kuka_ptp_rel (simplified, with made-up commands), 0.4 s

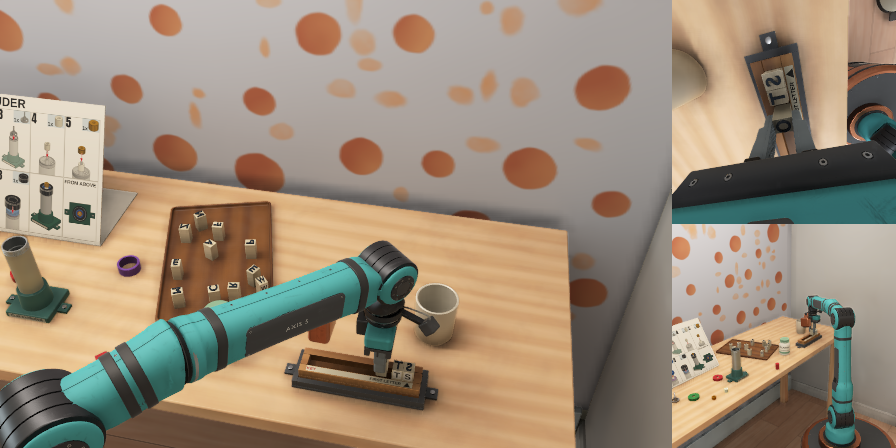R joints 80 3 97 0 81 -132, 166 -614 79, 0 0 -100, -78 62 0, 22. Camera -550 -185 1118, 69 -33 -65, -44 -90 -1

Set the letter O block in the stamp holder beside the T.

PTP_REL {A1 0.32, A2 0.41, A3 0.50, A4 0.00, A5 -0.90, A6 -0.32}
GRIP(0.3)
